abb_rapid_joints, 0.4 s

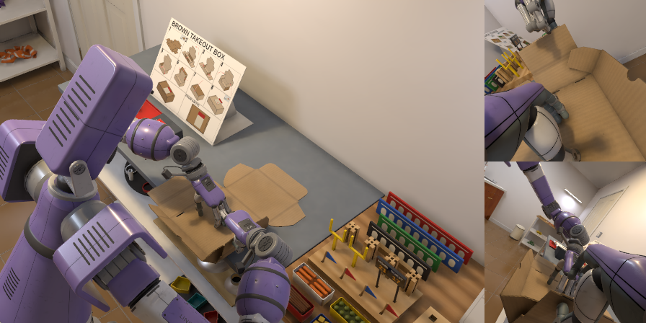R joints 43 62 -28 116 117 -55 -60, 389 -131 119, 6 46 -89, 12 88 46, 26, tips 16 18 106, 16 75 108, 6 44 74, -10 40 66. L joints 81 40 -78 103 84 -51 -23, 430 18 18, -6 -5 -100, -20 98 -4, 52, tips 15 -14 124, 21 -80 126, 4 -80 125, -12 -81 122. Torso joints 470. Base. Camera -172 -847 1272, 46 55 -69, 77 -63 1
T_ROB_R: MoveAbsJ [42.6,62.2,-28.4,115.9,116.8,-55.4,-59.8], vmax, fine, tool0;
T_ROB_R: g_MoveTo 26.1;
T_ROB_R: Set_thumb [16.1,18.4,106.3];
T_ROB_R: Set_index [16.5,75.3,107.6];
T_ROB_R: Set_middle [6.3,43.8,74.2];
T_ROB_R: Set_ring [-10.1,40.0,66.1];
T_ROB_L: MoveAbsJ [80.8,40.2,-78.1,103.3,84.0,-51.4,-22.6], vmax, fine, tool0;
T_ROB_L: g_MoveTo 51.8;
T_ROB_L: Set_thumb [15.0,-13.7,124.1];
T_ROB_L: Set_index [20.9,-80.4,125.6];
T_ROB_L: Set_middle [4.1,-80.5,125.3];
T_ROB_L: Set_ring [-12.4,-80.7,121.6];
Set_torso [469.6];
Set_base [0.0,0.0,0.0];

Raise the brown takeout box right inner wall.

T_ROB_R: MoveAbsJ [46.0,54.2,-32.6,116.9,113.3,-50.1,-56.4], vmax, fine, tool0;
T_ROB_R: g_MoveTo 25.6;
T_ROB_R: Set_thumb [15.9,18.3,106.7];
T_ROB_R: Set_index [16.5,75.2,107.6];
T_ROB_R: Set_middle [5.5,43.8,74.4];
T_ROB_R: Set_ring [-10.1,40.0,66.4];
T_ROB_L: MoveAbsJ [79.3,40.7,-78.1,102.9,84.5,-49.8,-24.1], vmax, fine, tool0;
T_ROB_L: g_MoveTo 53.6;
T_ROB_L: Set_thumb [21.0,-12.2,124.9];
T_ROB_L: Set_index [20.9,-80.6,125.6];
T_ROB_L: Set_middle [4.1,-81.0,125.3];
T_ROB_L: Set_ring [-12.4,-80.6,121.6];
Set_torso [468.7];
Set_base [0.0,-0.1,0.0];
